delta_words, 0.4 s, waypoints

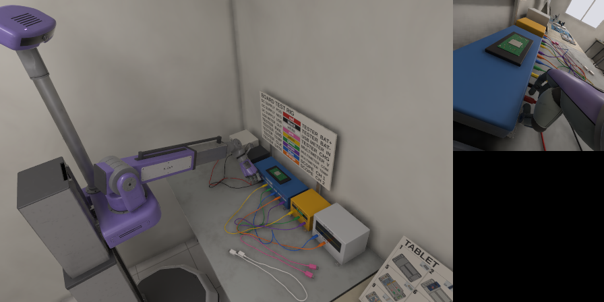R 49 1070 1228, 27 96 10, 37 0 -93, 5, tips 16 29 105, 18 66 105, 7 33 77, -8 29 71, -17 30 62. Base. Camera 1098, -7 57 82, 99 12 0

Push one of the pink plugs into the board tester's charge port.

R left 3 up 32 near 14 cw 1 close 2t501502499i500499499m499502509r500501506l500502508 B500500500
